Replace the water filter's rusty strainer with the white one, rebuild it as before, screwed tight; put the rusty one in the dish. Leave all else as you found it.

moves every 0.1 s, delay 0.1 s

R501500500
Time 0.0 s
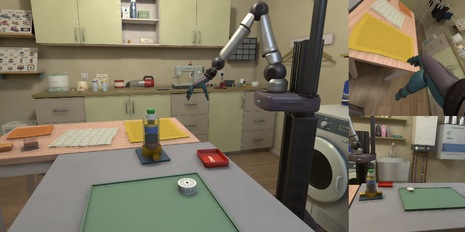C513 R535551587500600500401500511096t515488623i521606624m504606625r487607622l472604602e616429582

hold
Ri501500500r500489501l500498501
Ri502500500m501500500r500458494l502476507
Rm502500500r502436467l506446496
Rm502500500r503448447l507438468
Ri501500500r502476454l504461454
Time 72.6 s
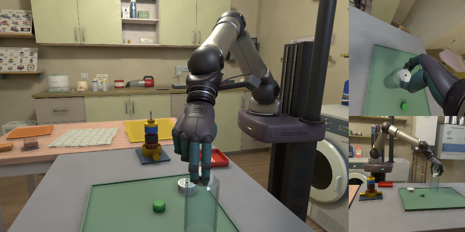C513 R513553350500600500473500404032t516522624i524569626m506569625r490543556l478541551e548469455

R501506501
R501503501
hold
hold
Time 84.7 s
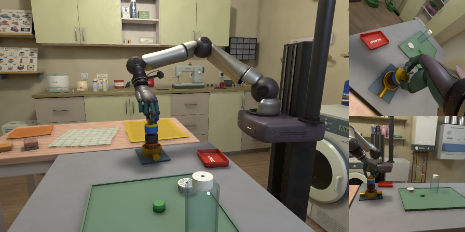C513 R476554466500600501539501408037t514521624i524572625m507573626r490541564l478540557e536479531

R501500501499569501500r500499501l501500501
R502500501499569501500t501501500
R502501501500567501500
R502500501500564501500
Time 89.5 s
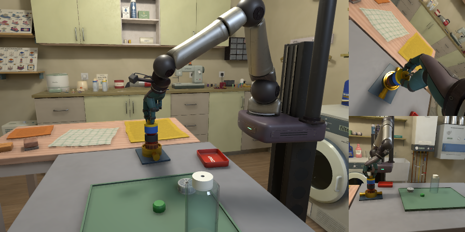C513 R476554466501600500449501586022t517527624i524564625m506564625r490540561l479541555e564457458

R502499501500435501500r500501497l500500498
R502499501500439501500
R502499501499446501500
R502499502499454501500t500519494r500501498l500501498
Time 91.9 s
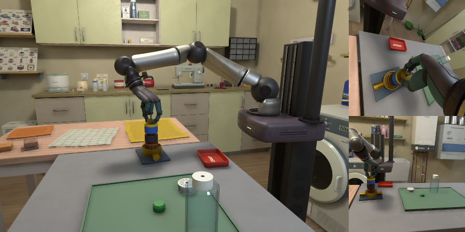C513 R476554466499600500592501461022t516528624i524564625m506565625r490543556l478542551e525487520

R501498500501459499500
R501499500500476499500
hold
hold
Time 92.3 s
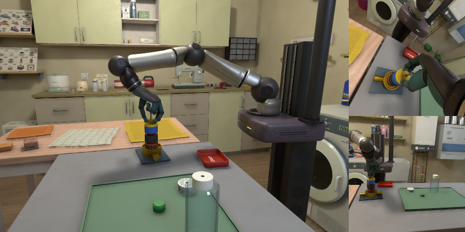C513 R476554466500600500600500504022t516528624i524564625m506565625r490543556l478542551e521490510

hold
hold
R501499500500501500500t499514496i498493498m500492497
R501499500500504500500t500505499i499498499m500497499
R501499500500515500500t500499500i500501500m500501500
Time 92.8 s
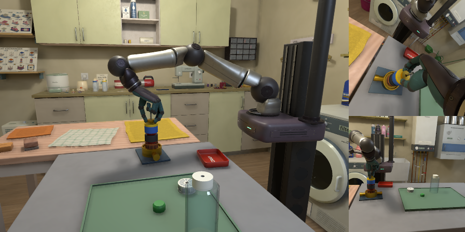C513 R476554466500600500600500505022t516527624i524564625m506565625r490543556l478542551e521490509

R501499500500528500500t500497500i501503500m500503500
R501499501500544500500t500495500i500505500m500505500
R501499502500556500500t499495500i500507500m500507500r500498504l500498504
R501499502500564500500t499497500m500505500r500499504l500499503
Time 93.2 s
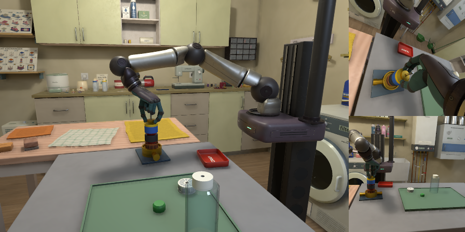C513 R476554466500600500596500472030t516523624i524568625m506569625r490543556l478542551e522489513

R501498501499568500500i500503500m500502500r500498507l501498506e534474545
R501498501499570500500r500500504l501500503
R501498501499570500500r500500504l500500503
R501499501499570500500r500500502l500500502
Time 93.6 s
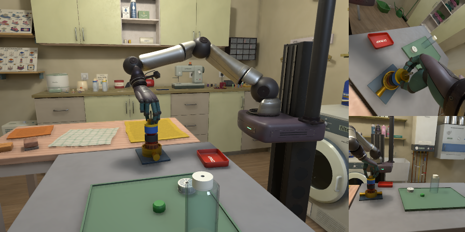C513 R476554466500600501551501414036t515521624i524572625m506572625r490541562l478540557e532481527

R501500501499570500500r500500502
R501500501499570500500r500500502
R501500502499570500500l501500501
R502500502500569501500r500499501
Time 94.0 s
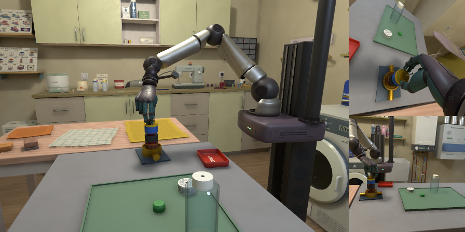C513 R476554465501600501476501403036t515521624i524572625m506572625r490541565l478540558e548466530

R502500502500566501500
R501499502500557502500r500499501l500499501
R501498502500547502500e527474437
R500498503500540501500
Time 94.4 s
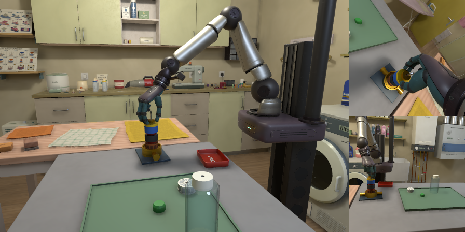C513 R476554466501600500419501442036t515521624i524572625m506572625r490540566l479539559e561451513

R501498502500536501500e518488445
R501498501500534501500
R501498500500533501500e514496449
R501498500500533501500m500501500e512499453
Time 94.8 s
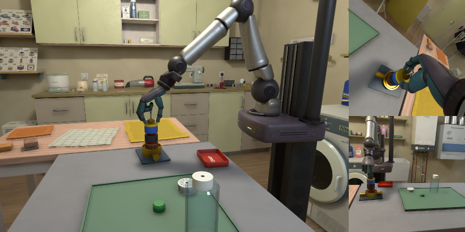C513 R476554466501600500402501479036t515521624i524572625m506572625r490540566l478539560e567446495

R500498501500533500500m500501500
R500498501500539500500
R500498501500547501500m500501501e504509452
R500498501501556501500
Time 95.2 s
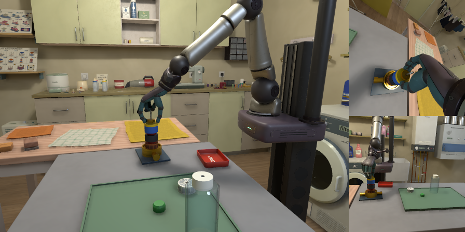C513 R476554466501600499402502518036t515521624i524572625m506572625r490540566l478539560e571447480

R500498501501562501500e492520446
R500498501501566501500
R501498500501568501500m500499499
R502499499500569500500
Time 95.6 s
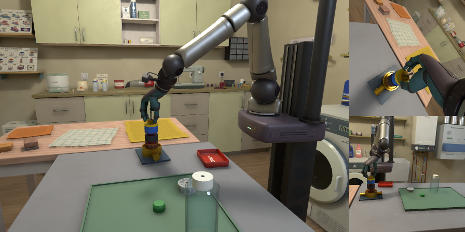C513 R476554466500600500436500577037t515521624i524572625m506573626r490540566l478539560e569452464

R502500499500570500500
R502501499499570499500
R502502499499569499500
R502502499499569499500
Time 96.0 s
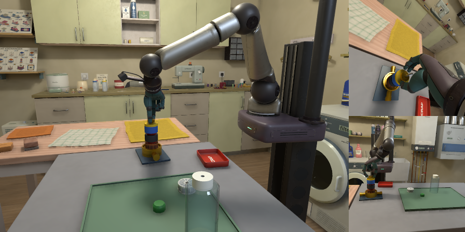C513 R476553466499600500509500600036t515521624i524572625m506572625r490540566l478539560e558464451

R502501500499569499500
R501501500499566499500
R501501501498557499500
R501501501498544499500
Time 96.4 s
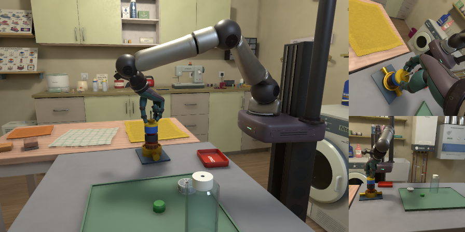C513 R476553466499600502575500566036t515521624i524572625m506572625r490540566l478539560e544476450

R501500501498527499500
R501500501498514499500
hold
hold
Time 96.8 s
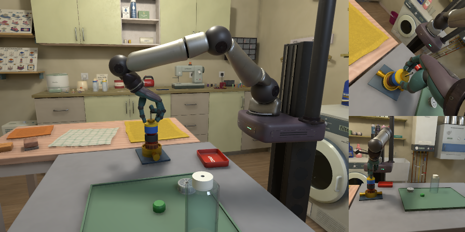C513 R476554466500600501592500540036t515521624i524572625m506572625r490540566l478539560e537481454

hold
hold
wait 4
R500499502500499500500t500504500i500496500m500496500
R500499502500498500500
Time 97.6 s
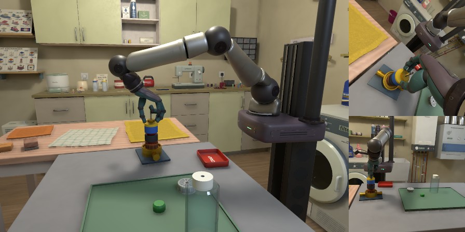C513 R476554466500600500592500539036t515521624i524572625m506572625r490540566l478539560e537481455

R501499501500497500500t500504500i500496500m500496500
R501499501500494500500t500503500i500496500m500496500
R501499500500484500500t500503500i500496500m500496500
R501500501500471500500t500503500i500496500m500498500
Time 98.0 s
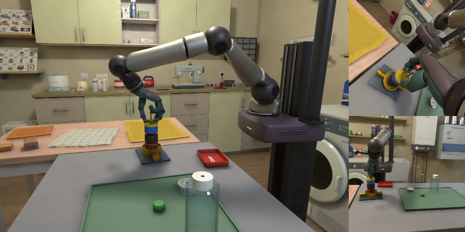C513 R476554466500600500591500542027t515525624i524568625m506568625r490540566l478539560e537481454

R501500501500456500500t499501500i500496500m500501500
R501499501500444500500t500502500i499500500m500498500
R501498500500436500500t500510498i499497499m500495498r500500498l501501498
R502498500500432500500t501518495i499494498m500491497r500500497e546461499
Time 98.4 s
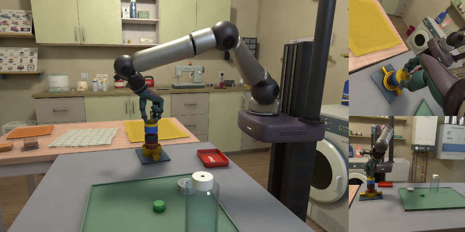C513 R475554466500600500566500575025t516526624i524565625m506567625r490540566l478539560e544476451

R502498501501431500500t501520494i499492498m500491497l501501497
R502498501501431501500t500520494i499491498m499490497r500500497l501500497
R502498501501431501500r500500497
R502498501500431500500l500500498
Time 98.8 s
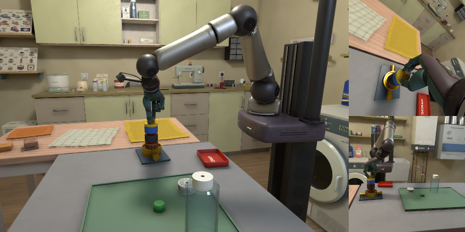C513 R475554466500600500496500600021t517528624i524563625m506565625r490540563l479540557e558463452

R502499502500430500500r500500497l500500498
R502499502500431501500
R503499502500436501500r500501497l500501498
R503499502500441501500
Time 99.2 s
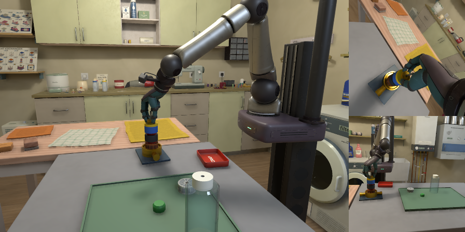C513 R475554466501600500427501568021t517528624i524563625m506564625r490540560l479540554e569452463

R502499502500447501500
R502499503500455501500t499520494r500501498l500501498
R501499503500462501500
R501499503500466501500e491498547
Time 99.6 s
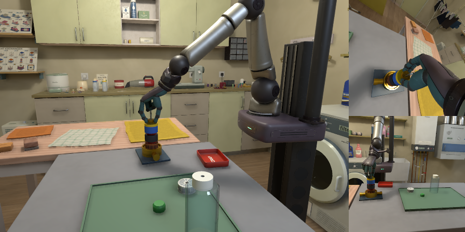C513 R476554465501600500401501512021t517528624i524563625m506565625r490541558l478541552e571447479

R501499503500467501500r500501499e489501549
R501499504499467501500e488504552
R500499504499466500500e486507554
R500499503499466500500e484510553
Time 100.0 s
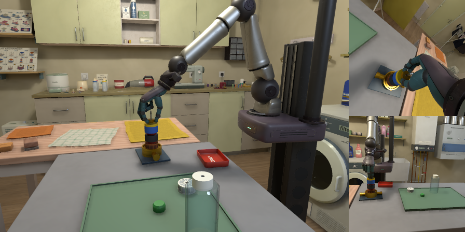C513 R476554465500600501403500474021t516528624i524563625m506565625r490542556l478541551e568446494

R500499503499462500500
R500499503499453500500t498519493r499501499
R500498503498443500500e467536569
R499498503498436500500
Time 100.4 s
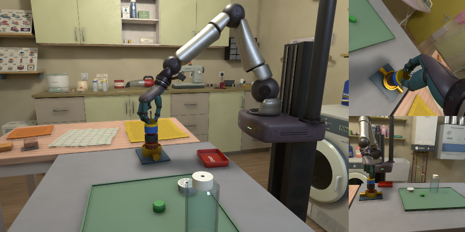C513 R476554465500600502423501436021t516528624i524563625m505565625r490542556l478541551e562450512

R499498503498432500500
R499498503498431500500
R499498502498431500500
R498498502499431499500
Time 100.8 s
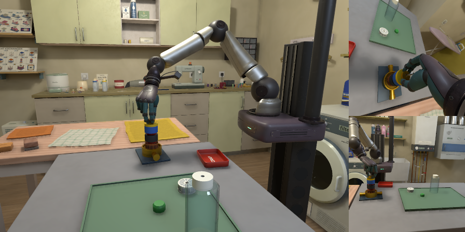C513 R476554466499600501486501401021t516528624i524563625m506565625r489543556l478541551e548465529

R498498502500431499500
R499498501500431499500
R499498501500432499500
R499498500500432499500
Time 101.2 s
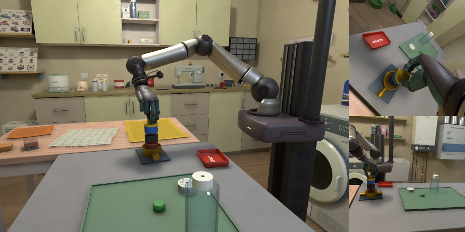C513 R476554466499600500560501420021t516528624i524564625m506565626r489543556l478541551e532480526

R500498500500434499500
R500498499501442499500t498518495i498491497
R501498499501454499500
R501498499501471500500
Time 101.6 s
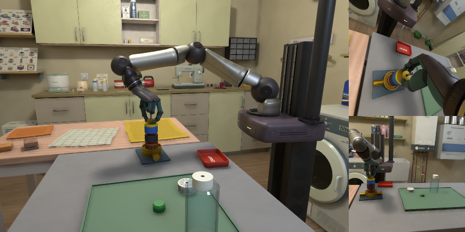C513 R476554466500600499598500480021t516529624i524564625m506566626r489543556l478541551e522489513

R501498499500485500500
hold
hold
hold
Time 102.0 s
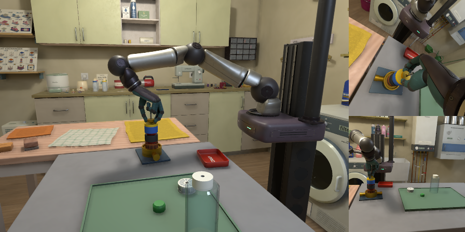C513 R476554466500600500600500506021t515529624i524564625m506566626r489543556l478541551e521489508

R501499500
hold
hold
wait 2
R501499499500502500500t499509498i499496499m500495498
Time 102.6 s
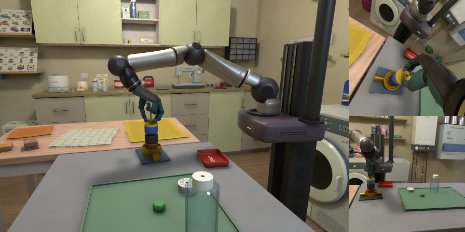C513 R476554466500600500600500507021t515529624i524563625m506566626r489543556l478541551e521489508

R501499499500505500500t501500500i500500501m500499500
R501499499500516500500t500498500i500502500m500502500
R501499499500528500500t500496500i500504500m500504500
R501499500500544500500t499494500i500507499m500506500r500499502l500499501
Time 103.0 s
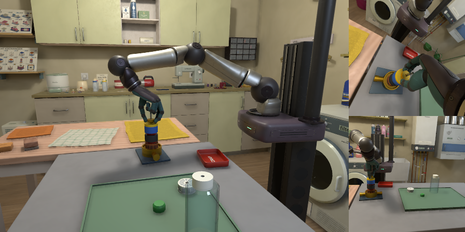C513 R476554466500600500600500497025t516526624i524566626m506567626r489543556l478541551e521489509

R502499501499556500500i500507500m500505500r501497503l501497503
R501498502499565500500r500498506l501498505
R502498502499569500500t500499500i500501500m501500499r500499504
R501498501499570499500r500500503
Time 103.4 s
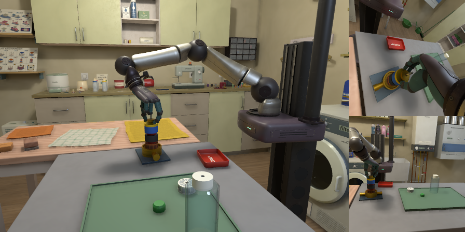C513 R476554466499600500580501440037t515521624i524573626m506573626r490540560l478539555e526485519

R501498501499570499500r500500502l500500502
R501499501499570500500r500500502
R501499501499570500500r500500502l500500502
R502500501499570500500r500500502
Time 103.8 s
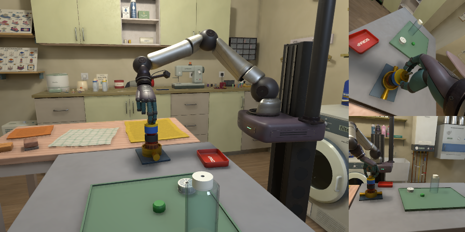C513 R476553466500600501515501401036t515521624i524572625m507572625r490540563l478539557e540473529

R501500501499570501500r500500502l501500502
R501500502500569501500r500500502
R501500502500566501500
R501499502500558501500r500500501
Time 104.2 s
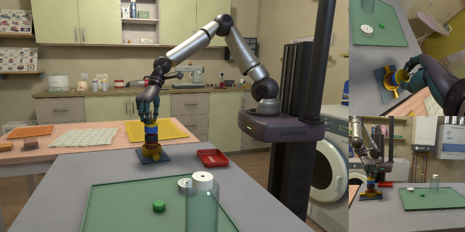C513 R476554466501600501441501419036t515521624i524572625m507572625r490540565l479539559e556457522

R501497502499547502500e527476440
R501497502500540502500e522484446
R501497502500535501500
R501497500500534501500e516493447
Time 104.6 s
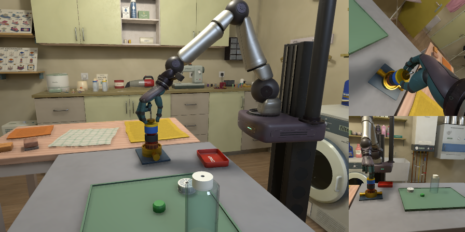C513 R476554466501600500408501461036t515521624i524572625m507572625r490540566l479539559e565448503

R500497500500533501500
R500497500500533501500e512499452
R500498501500533501500
R500498501500538501500e508505455
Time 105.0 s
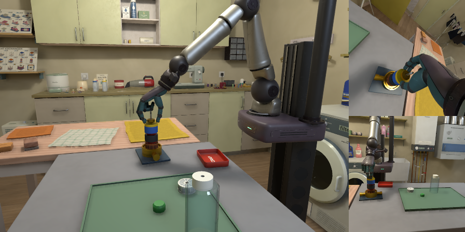C513 R476554466501600500400501497036t515521624i524572625m507572625r490540566l479539559e570446486

R500498501500546501500
R500498501501554501500
R500498501501561501500
R501498501501565501500
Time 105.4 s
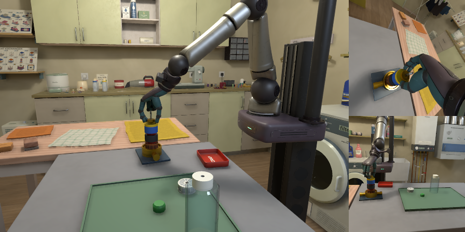C513 R476554466500600499412501547036t515521624i524572625m507572625r490540566l479539559e572448471

R501499500501568500500
R502499500500569500500
R502500500500570499500
R503501499499569499500
